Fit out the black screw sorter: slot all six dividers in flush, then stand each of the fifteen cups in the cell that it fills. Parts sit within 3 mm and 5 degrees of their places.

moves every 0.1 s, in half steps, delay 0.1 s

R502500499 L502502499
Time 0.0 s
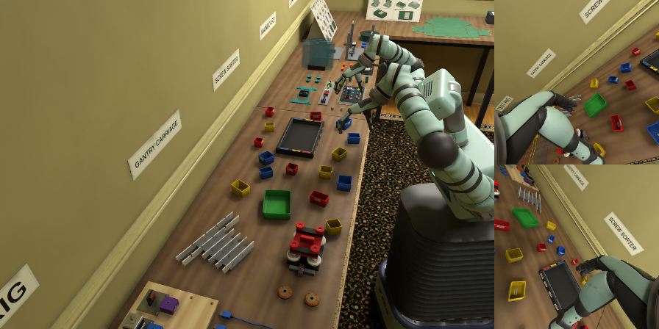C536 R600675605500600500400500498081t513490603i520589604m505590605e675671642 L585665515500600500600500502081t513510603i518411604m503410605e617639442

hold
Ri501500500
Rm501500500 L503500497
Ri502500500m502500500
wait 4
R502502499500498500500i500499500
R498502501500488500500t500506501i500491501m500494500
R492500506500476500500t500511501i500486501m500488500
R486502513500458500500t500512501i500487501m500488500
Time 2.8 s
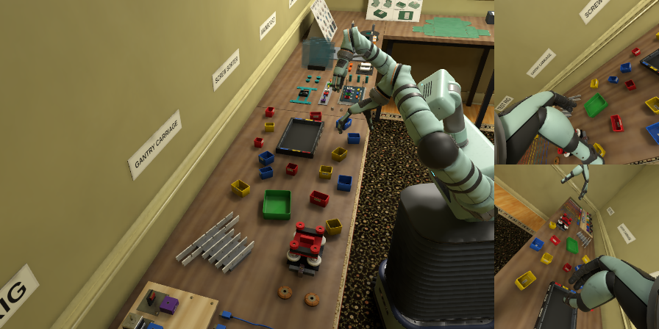C536 R590676613500600501437501422016t513525605i520554606m505553605e659677644 L585665515500600500600500502081t513510603i518411604m503410605e617640442

hold
hold
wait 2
R505502497
R506502495
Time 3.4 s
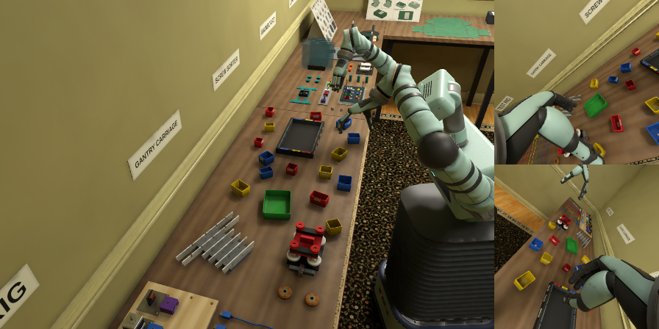C536 R590676613499600500437500422016t513525605i520554606m505553605e659677644 L585665515500600500600500502081t513510603i518411604m503410605e617639442

hold
R503500497
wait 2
R505496497 L503498497
R507486498e504476499 L507486498e516476501
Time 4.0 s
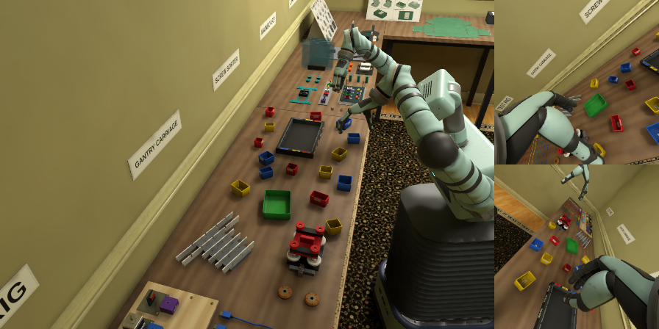C536 R591676613499600500437500422016t513525605i520554606m505553605e659678644 L585665515500600500600500502081t513510603i518411604m503410605e617639442

R507470498e515452498 L509472498501500502500e532450499
R511456499499500502500e522430496 L511458499e535438500
R509450498e518426495 L509450497499500502500e532438503
R503450497e510426495 L503448497e527442506
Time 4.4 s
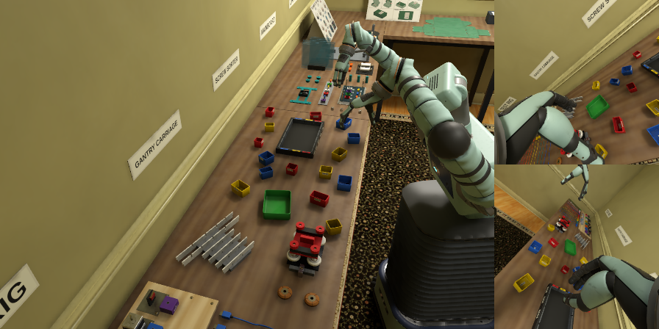C536 R592669613499600500437499422016t513525605i520554606m505553605e662669644 L586659515499600500600501502081t513510603i518411604m503410605e623630442

R499456498e510430495 L499456498e519448506
R499460498502500501500e510436495 L499462498e517450505
R501462496e509440497 L501464498e515454505
R503462497e507442496 L503464497e513456504
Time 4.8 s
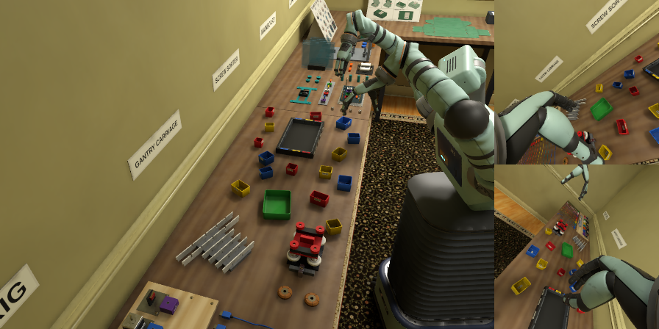C536 R592658613499600501438500422016t513525605i520554606m505553605e665654643 L587648515499600500600501502081t513510603i518411604m503410605e629617443

R502464499e505446497 L503464497e513456504
R501464498e501450496 L499464498e511458505
R499466498e499452498 L499466498e511460505
R499468498e499454498 L499470498e509460505
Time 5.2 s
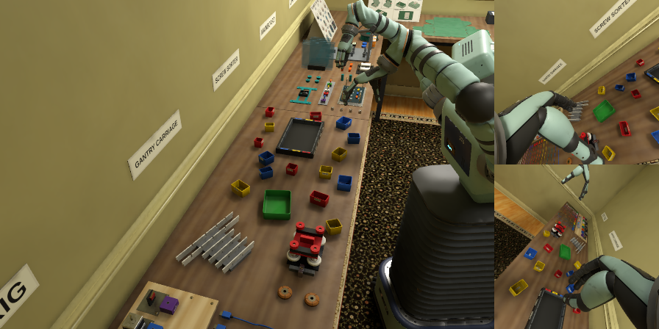C536 R592650613498600501438500422016t513525605i520554606m505553605e667642642 L586639515499600500600501502081t513510603i518411604m503410605e632607444

R501468498500500500500e499456498 L499470498501500498500e509460505
R499474498e498458499 L499474498e507462504
R499486498e496468499 L499484498e503472503
R499498498501500498500 L499498498e499488502
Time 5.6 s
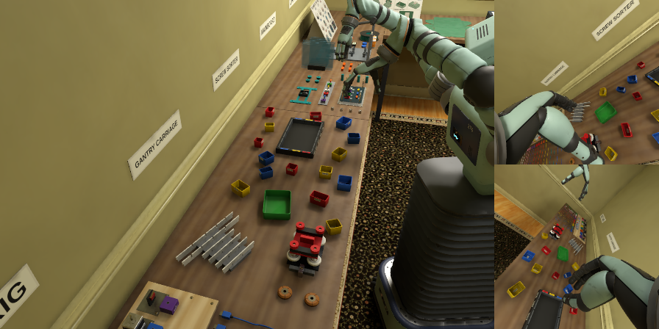C536 R591642613499600500438500422016t513525605i520554606m505553605e668632642 L586632515500600500600500502081t513510603i518411604m503410605e635598445

hold
hold
hold
hold
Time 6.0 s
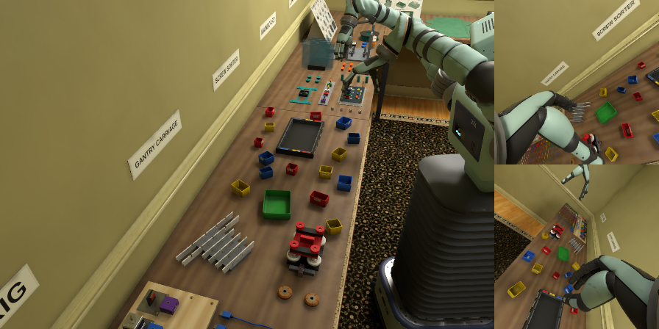C536 R590643613500600501438500422016t513525605i520554606m505553605e668631642 L585632515500600500600500502081t513510603i518411604m503410605e635597445

B501500501
B506501507
B514503518
B524505530
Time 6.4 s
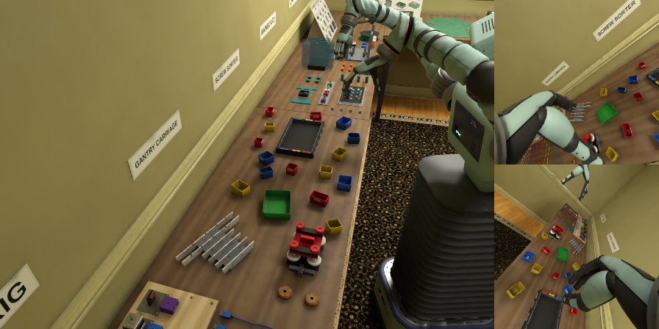C536 R590642612499600500438500421016t513525605i520554606m505553605e666630642 L585631514499600500600501502081t513510603i518411604m503410605e634596444

B534507541
B542509551
B548511559
B554512566
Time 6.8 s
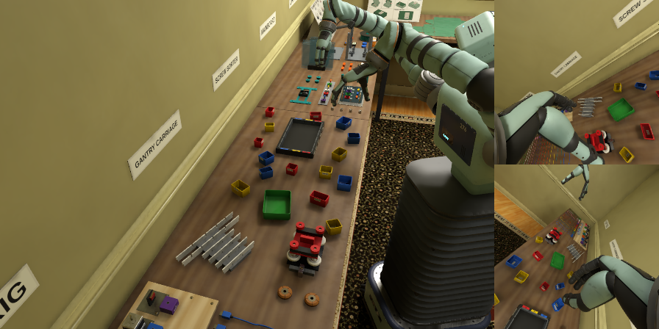C536 R564642594499600500448500414016t513525605i520554606m505553605e636631633 L571631496500600500599500515081t513510603i518411604m503410605e629597432

B558513571
B560515574
B560515575
B560515574
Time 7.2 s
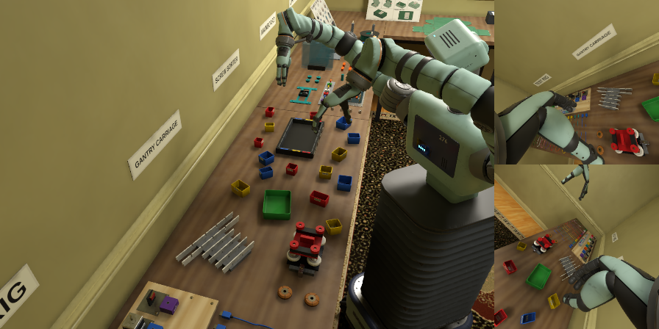C536 R525642555500600500468500405016t513525605i520554606m505553605e588630609 L553632461500600500594500535081t513510603i518411604m503410605e624597411

B558514571
B554513567
B548511560
B541509551
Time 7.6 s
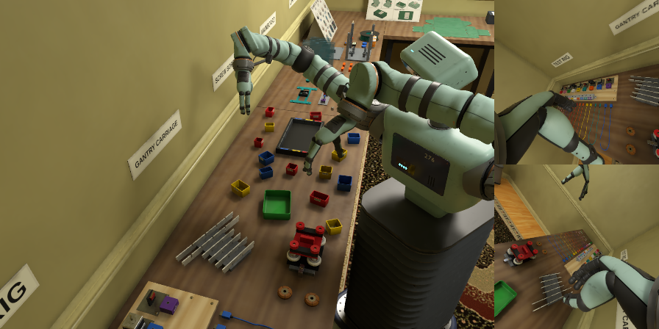C536 R495642507500600501489500401016t513525605i520554606m505553605e545630574 L543632421500600500583500555081t513510603i518411604m503410605e623596389

B534507541
B525505531
L505500504500500500500 B515503520
B506501508
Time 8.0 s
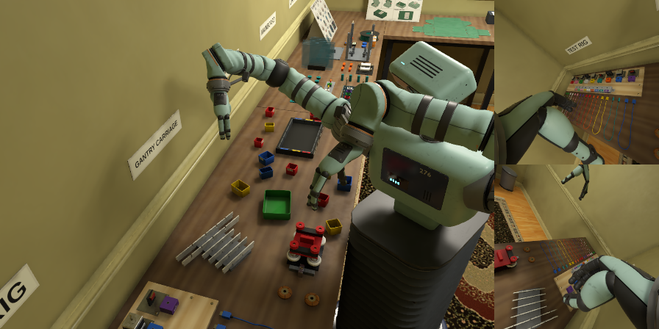C536 R483642475499600501503501400016t513525605i520554606m505553605e523630549 L541632397500600500575500566081t513510603i518411604m503410605e625596376

hold
L507498506
hold
hold
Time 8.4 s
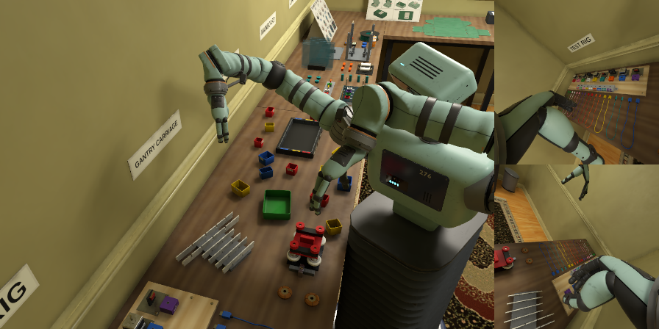C536 R482642473499600500504500400016t513525605i520554606m505553605e521630546 L542631396500600500574500567081t513510603i518411604m503410605e625596375

hold
hold
hold
hold
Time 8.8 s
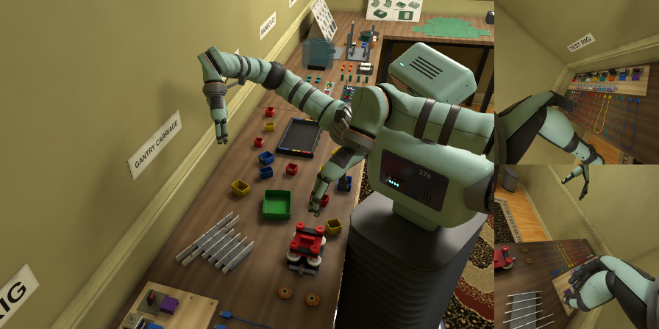C536 R482642472499600500504500400016t513525605i520554606m505553605e521631546 L541632395500600500574500567081t513510603i518411604m503410605e625597375

hold
hold
R499504496501496502500
R495514490505490506500
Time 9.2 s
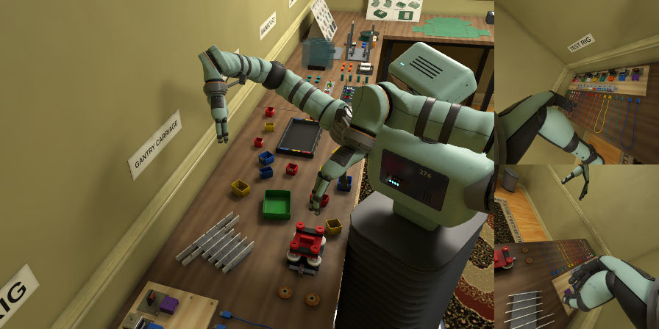C536 R482642473499600500504500400016t513525605i520554606m505553605e521630546 L542631395500600500575500567081t513510603i518411604m503410605e625597375

R487528481510480509500e474510469
R478544475513468512500e461524455
R469564470511458512500e456536450
R465586469509452511500e453556447
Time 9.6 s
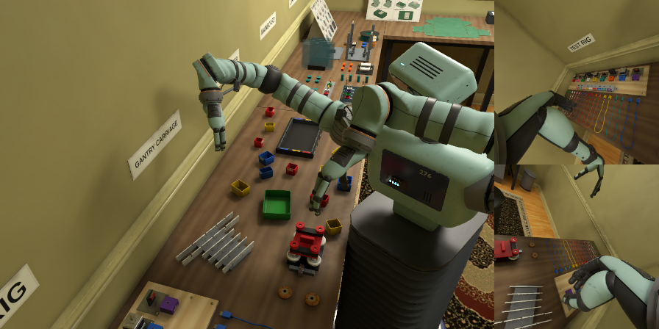C536 R478648469493600506519507402016t513525605i520554606m505553605e516633540 L542631395500600500574500567081t513510603i518411604m503410605e625597375

R464606475506450508500e453578447
R466624488503452503500e462598451
R470638502499456498500e475608464
R478646519493462494500e488612476
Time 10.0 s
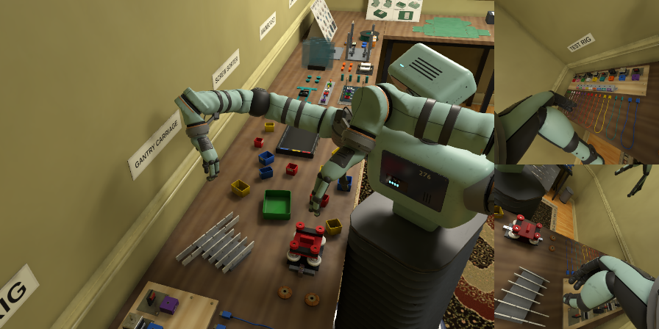C536 R469671464485599506553513416016t513525605i520554606m505553605e507650529 L542632395500600500574500567081t513510603i518411604m503410605e625597375

R489644530492470491500e503610488
R499628537491478489500e512594495
R505604539492486491500e515574500
R508574529495492494500e512550501
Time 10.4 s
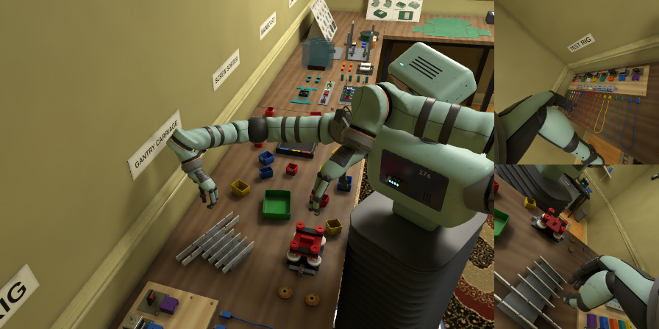C536 R466701470492600497572503431016t513525605i520554606m505553605e507673527 L542631395500600500575500567081t513510603i518411604m503410605e625596375

R506538514499496498500e505524497
R503512503
hold
hold
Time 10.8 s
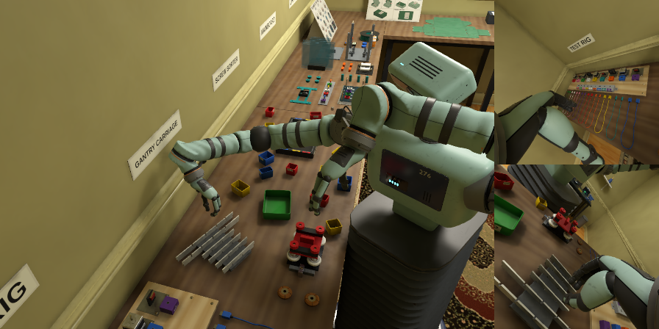C536 R466712474495600494575499434016t513525605i520554606m505553605e509680528 L542631395500600500575500567081t513510603i518411604m503410605e625596375

R504498501
R504502501
R504514501
R502530499
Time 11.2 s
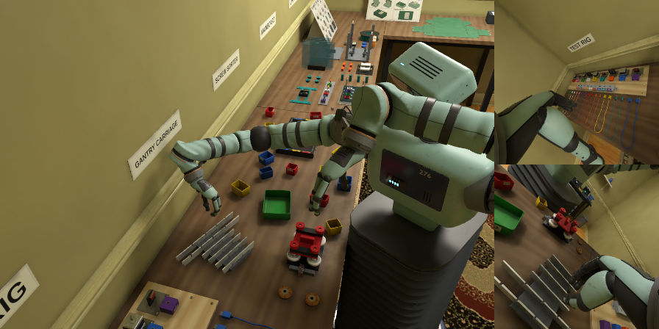C536 R466712474495600494575500434016t513525605i520554606m505553605e509680528 L542631395500600500575500567081t513510603i518411604m503410605e625596375

R502548499
R504560501
R504564501
R502560501
